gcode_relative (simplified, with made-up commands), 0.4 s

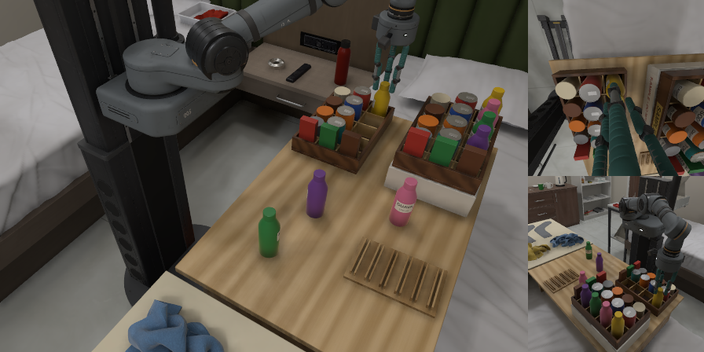R 463 475 935, 1 -1 -100, 76 65 0, 38. Base. Camera 719 -603 1562, -38 62 -69, 85 53 0

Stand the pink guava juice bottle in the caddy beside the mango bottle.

G91 G1 X0.9 Y-1.7 Z25.9
